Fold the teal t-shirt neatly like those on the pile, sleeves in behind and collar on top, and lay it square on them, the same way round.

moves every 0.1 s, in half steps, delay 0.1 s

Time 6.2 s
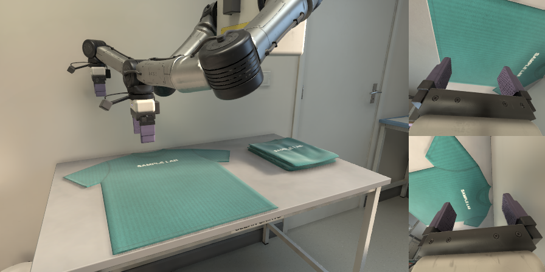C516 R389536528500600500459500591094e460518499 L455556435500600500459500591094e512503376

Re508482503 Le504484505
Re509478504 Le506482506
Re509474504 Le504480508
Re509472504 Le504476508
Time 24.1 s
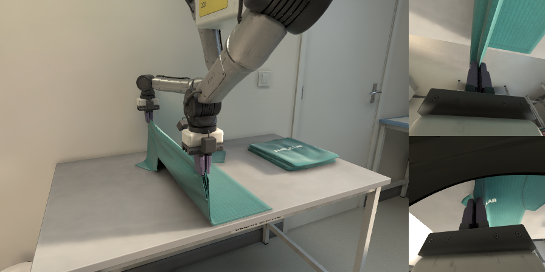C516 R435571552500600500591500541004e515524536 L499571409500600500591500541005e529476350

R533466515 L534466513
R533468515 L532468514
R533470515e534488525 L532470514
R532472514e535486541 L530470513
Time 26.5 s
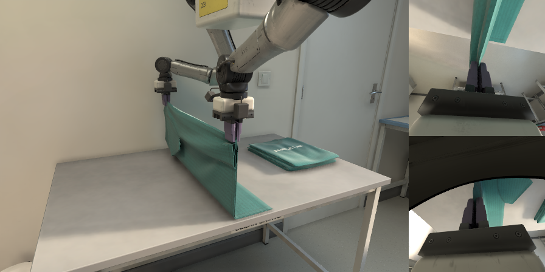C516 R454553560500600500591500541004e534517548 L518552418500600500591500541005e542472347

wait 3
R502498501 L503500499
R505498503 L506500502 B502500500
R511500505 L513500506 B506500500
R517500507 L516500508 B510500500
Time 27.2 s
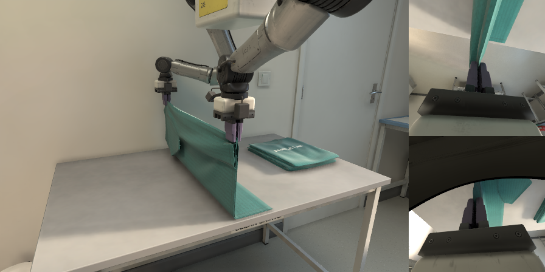C516 R454552560500600500591500541004e534517548 L518553418500600500591500541005e542472347

R520500509 L519500508 B512500500
R522500510 L523500508 B513500500
R524500511 L525498510 B513500500
R522500510 L522498510 B513500500
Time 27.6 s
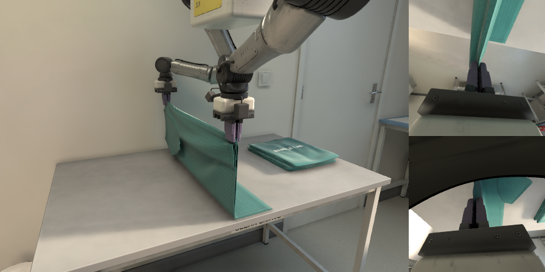C516 R454553560500600500591500541004e534514546 L518553418500600500591500541005e539473346

R519500508 L519500508 B511500500
R513500506 L516500506 B508500500
R508500506 L509500504 B504500500
hold
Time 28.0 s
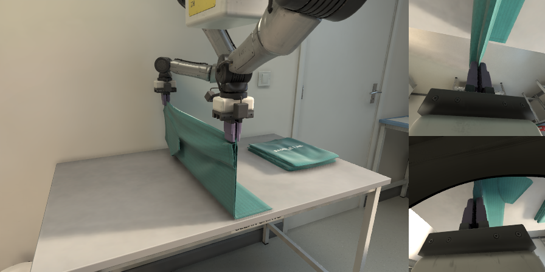C516 R454553560500600500591500541004e534512544 L518552417500600500591500541005e537474345

hold
hold
hold
hold
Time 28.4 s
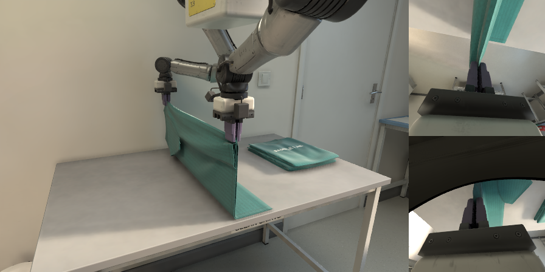C516 R454553560500600500591500541004e534512544 L518552418500600500591500541005e537474345

hold
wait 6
R492504497e494502508 L492506497
R486510493e492504516 L486512493
R480514491e487506520 L480514491
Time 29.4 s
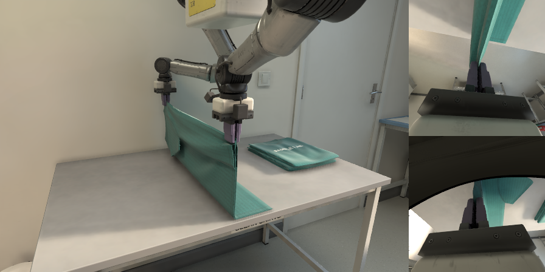C516 R453553560500600500591500541004e533512545 L517553417500600500591500541005e536474345

R480514491e485506519 L480514491
R478516493e483508510 L480516491
R477518492 L480518491
R478520490 L479520488
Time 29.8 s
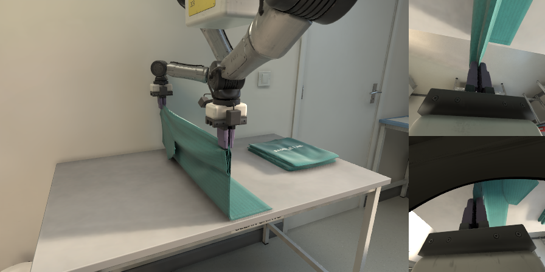C516 R449557558500600500591500541004e530514548 L513557415500600500591500541005e534475345

R480520491 L478520490
R480520491 L478522490
R478522490 L478522490
R478524490 L479524488
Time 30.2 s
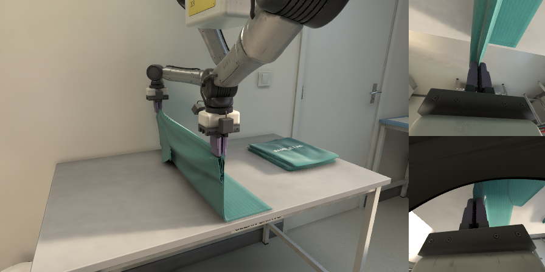C516 R444561556500600500591500541004e526516547 L508562413500600500591500541005e531475345

R477524492 L478524490
R477524492501500498500 L477524492501500498500
R476526489502500497500 L476526489501500496500
R475528488504500493500 L475528488503500492500
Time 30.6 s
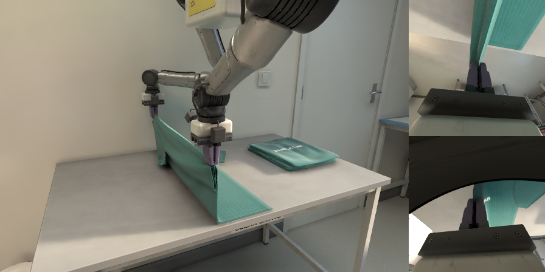C516 R439567554501600500591499541004e521519546 L503567411501600501591499541005e528477346

R473528489504500491500 L475528488504500491500
R472526488504500491500 L472528488505500489500
R473528489505500489500 L475528488505500489500
R473530489505500489500 L473528487505500489500
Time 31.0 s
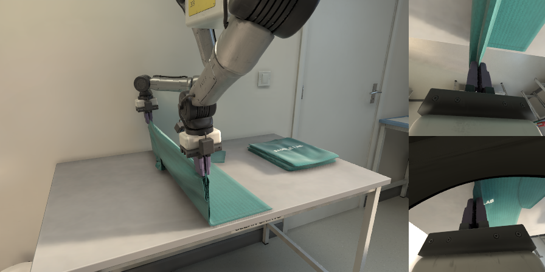C516 R433573551508600504591491541004e512522545 L497573409508600504591491541005e522478347

R472530488505500489500 L472530488505500489500
R470530487505500489500 L472530488505500489500e459506511
R472528488505500489500 L473530487505500489500
R472528488505500489500 L473530487505500489500
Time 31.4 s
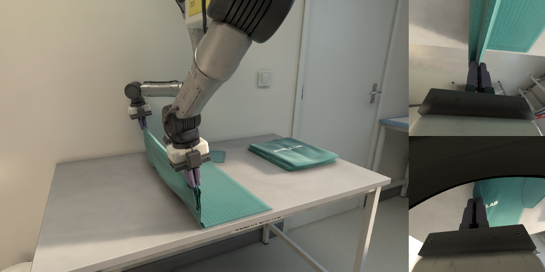C516 R427580548517598507590482540004e502525543 L491580406516598508590482540005e515479349

R473530487505500489500 L475530488504500486500
R473530487505500489500 L472530488504500486500
R472530488505500489500 L472530488505500489500
R473528489505500489500 L473530487505500489500
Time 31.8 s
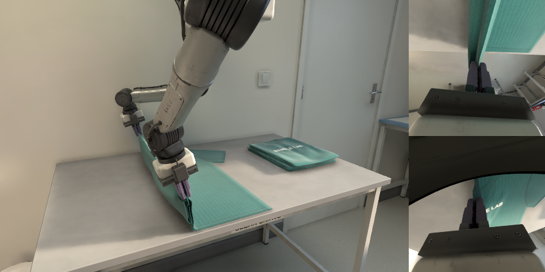C516 R422586545525596511588473539004e492526541 L485586403525596511588472539004e507482352

R473528489505500489500 L475528488505500489500
R473528489505500489500 L473528489505500489500
R473528489505500489500 L475528488505500489500
R473528489505500489500 L473528489504500491500
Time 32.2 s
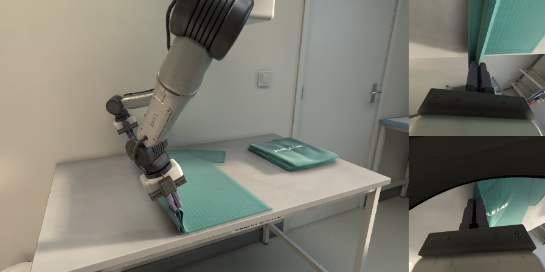C516 R416593543533593515585464538004e481527539 L480593401533593515585464538004e501485357

R475526488504500491500 L475526488502500489500
R475524488504500491500 L476526489502500489500
R478524490504500491500 L478526490504500491500
R478524490504500491500 L480524491504500491500
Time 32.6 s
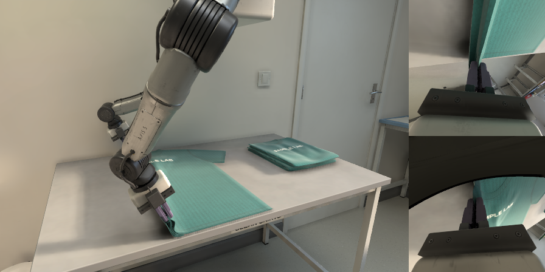C516 R411599541540590518582456537004e469526537 L475599398540590518582456537004e497490363

R478522490506500492500 L478522490504500491500
R480520491506500492500 L480522491504500491500
R481522492503500492500 L481522492503500492500
R481520492503500492500 L482520491502500494500
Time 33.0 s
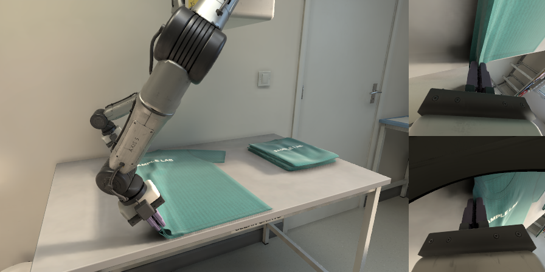C516 R406604539546587521579450535004e457523534 L470604396546586521579450536004e493495370

R481518492503500492500 L484520492503500492500
R481516492502500494500 L482518491503500492500
R483516493503500495500 L484516494502502494500
R484516494503500495500 L487514494501500496500
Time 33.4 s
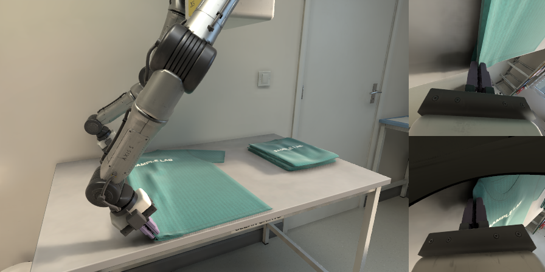C516 R402608537550584522576445534004e444518532 L466608394550583523576445534004e489501379

R487512494 L489512495501500496500
R492504497501500498500 L492508497502500497500
Re465476498
hold
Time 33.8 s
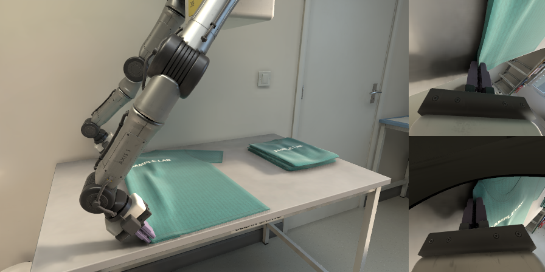C516 R400610536552582523575443533004e430510531 L464610394552582524575442534004e486504388

hold
hold
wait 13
B502500500
B512500500
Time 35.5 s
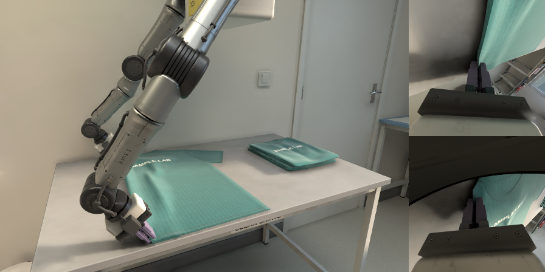C516 R400610536552582523575443533004e428509530 L464610394552582524575443534004e486504388

B527500500
B537500500
B535500500
R502498501501500498500 B522500500
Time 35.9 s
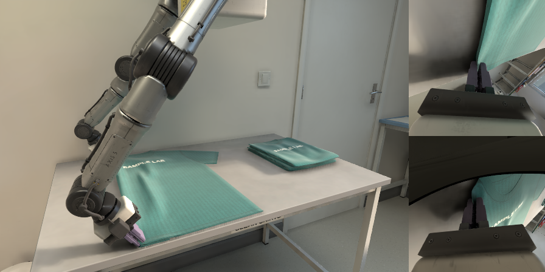C516 R392610532552582523575443533004e419509527 L456610390552582524575443534004e477504384

hold
hold
hold
hold
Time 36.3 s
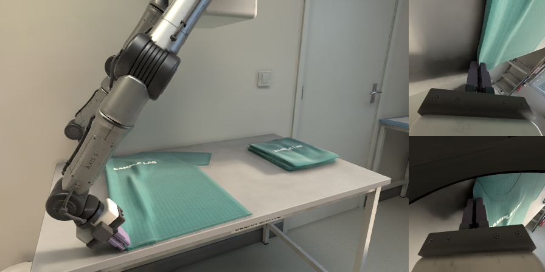C516 R387610530552582524575442533004e414508524 L451610388552582524575442534004e472504382

hold
R500500500
Re503502499
hold
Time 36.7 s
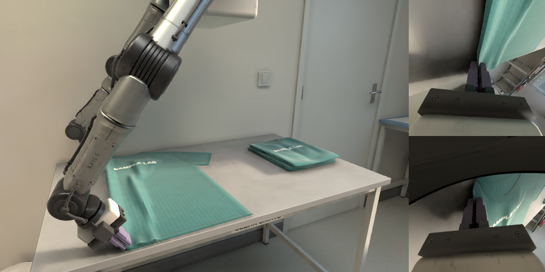C516 R387610530552582524575443533004e414508524 L451610387552582524575443534004e472504382

hold
hold
R500500500500500500515 L500500500500500500515
L500500500
hold
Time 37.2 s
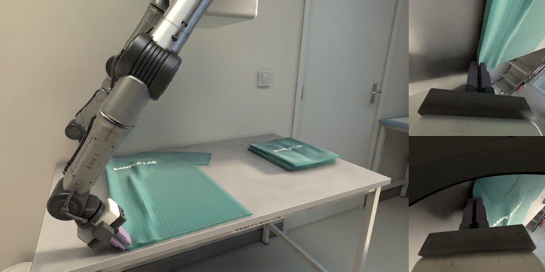C516 R387610530552582524575443533004e414509524 L451610387552582524575443534004e472504382

hold
hold
hold
hold
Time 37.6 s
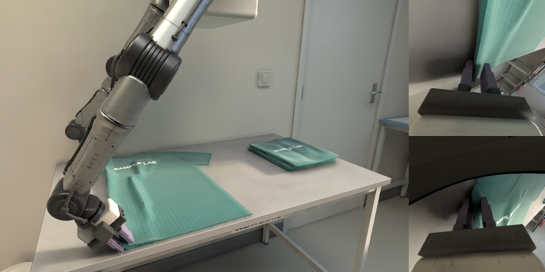C516 R387610530552582524575443533019e414509524 L451610387552582524575443534019e472504382

R496496499 L498496499
R492490497 L494490498
R492482494 L489482495
R492478494 L487476494
R487476494 L488474492
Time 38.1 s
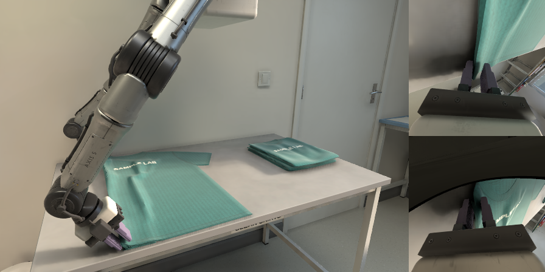C516 R385607530552582524575443533019e419512525 L449608387552582524575443534019e472503380

R483474493 L486474493
R487476494 L484478494
R493482496 L491482496
R494488498 L494488498
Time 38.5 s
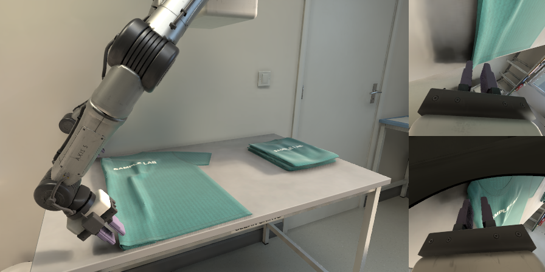C516 R382602528552582524575443533019e423514524 L447602385552582524575443534019e472499375

hold
hold
hold
hold
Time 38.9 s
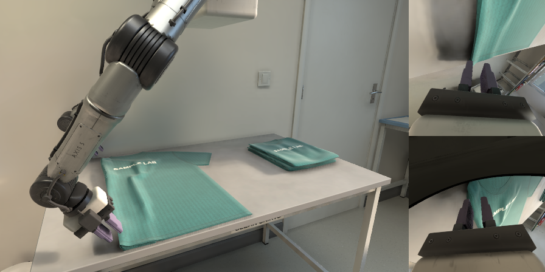C516 R382601528552582524575443533019e423514524 L446601385552582524575443534019e471498374

R502498501500500500533 L502498501500500500532
R512494503498500503500 L511494505498500503500
R524490507498500506500 L523488508497500505500
R538488508497500508500 L534486513497500508500
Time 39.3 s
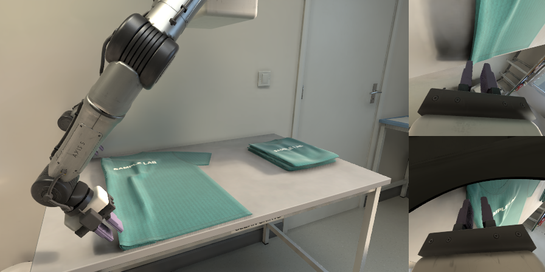C516 R382600528551583523575444534021e426516525 L446600386551583523575444534019e473497371

R537488513496500509500 L537486517496500509500
R540488515495500511500 L540486520495500511500e527472453
R547488517495500511500 L544488520497500512500
R550490519494500513500 L550488522496500514500
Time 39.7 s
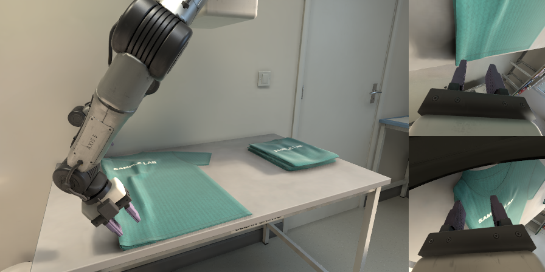C516 R390597531545587521579450535052e443523528 L454597389546587520579450536044e479492361

R553492521494500513500 L553490526494500513500
R555492522493500514500 L554492527494500513500
R555494522493500514500 L554494527494500516500
R558496525493500514500 L559496527494500516500
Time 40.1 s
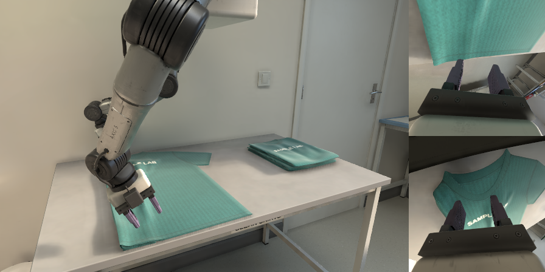C516 R401595535536592516584460537052e462527532 L465595394537592516584460538051e486488354

R559498523494500516500 L559496527494500516500
R558500525494500516500 L560498529494500516500
R558502525493500514500 L560500526493500514500e539506492
R557504526493500514500 L557504526493500514500e538510497
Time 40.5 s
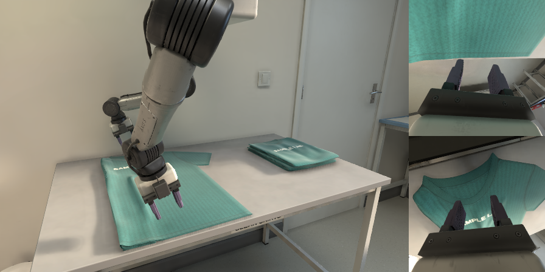C516 R413594540526596512588472539052e480526536 L478594400525596512588472539051e495488350

R553504526494500516500 L556506528494500516500e543514500
R552506523494500516500 L557506526494500516500
R552508523493500514500 L554506524493500514500
R548510522494500513500 L548510522494500513500
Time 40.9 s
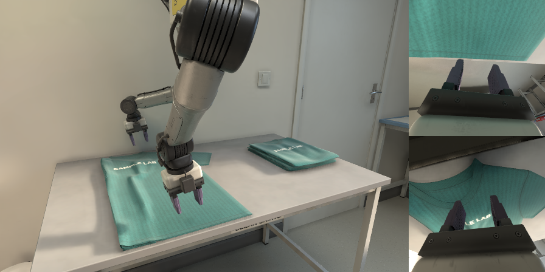C516 R425595546515599507590484540052e496523539 L490595406514599507590484540051e504491350

R543510522494500513500 L543512522494500513500
R540512520495500511500 L541512518495500511500
R535514519496500509500 L539512517496500509500
R530514516496500509500 L533514515496500509500
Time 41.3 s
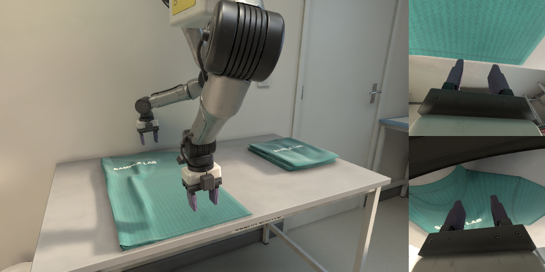C516 R435597550506600502591494541052e507519541 L500597411505600502591494541051e513495353

R524512514497500508500 L527512513497500508500
R516508508 L516508508
R504504501499500502500 L504502501499500502500
L498500499
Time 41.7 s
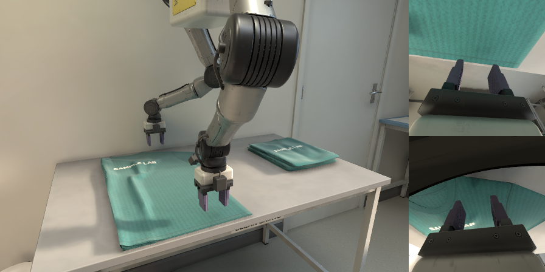C516 R440600553501600500591499541052e512516543 L506600414501600500591499541051e518498355

hold
R502500501
hold
R502504501 L500504500
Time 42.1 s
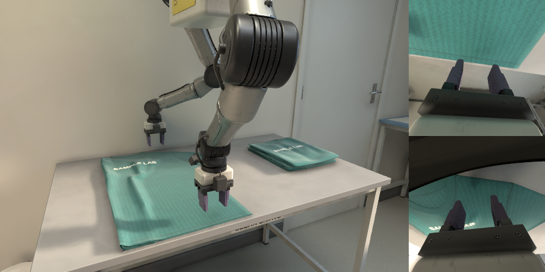C516 R440600553500600500591500541052e512516543 L505600414500600500591500541051e519498355

R503512502 L502514501
R502522504 L502522501
R502528504e490504508 L502528504
R504530505 L502530504
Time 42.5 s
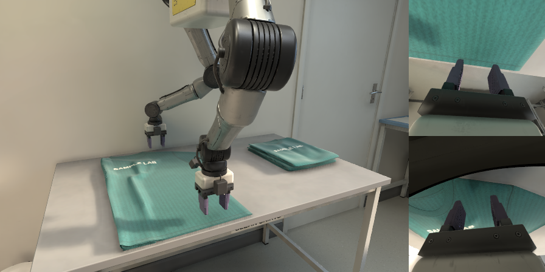C516 R441603554500600500591500541052e511517543 L506603414500600500591500541051e519499356

R506532506 L505532503
R507530504 L503530502
R505524503 L502524501e491512513
R502516504 L502518501
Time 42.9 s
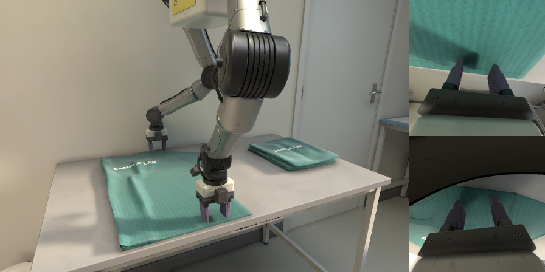C516 R442610555500600500591500541052e509518544 L506610415500600500591500541051e518503360

R500512500 L500512500
R500508500 L500508500
R500508500 L500506500
R500506500 L500506500
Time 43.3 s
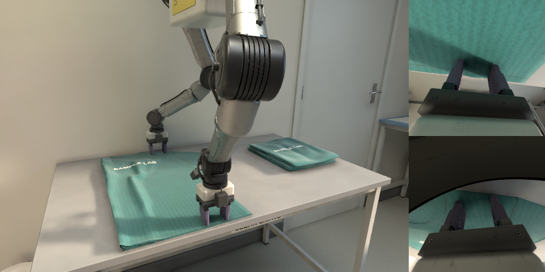C516 R442612555500600500591500541052e507518544 L507612415500600500591500541051e517504362

L500506500
R500506500500500500493 L500506500500500500494
hold
R500506500500500500493
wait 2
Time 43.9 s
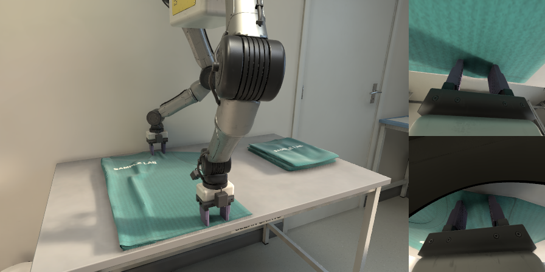C516 R442612555500600500591500541045e507518544 L507612415500600500591500541050e517505362

hold
R503506499500500500494 L500506500500500500494
hold
L503506499
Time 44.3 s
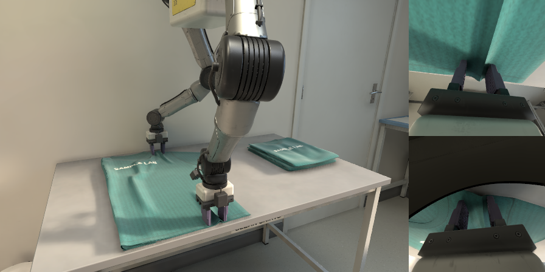C516 R442612555500600499591501541039e507518544 L506612415500600500591500541040e517505362

hold
R503506499501500498494 L503506499500500500494
hold
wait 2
R503506499500500500494 L501506498500500500494
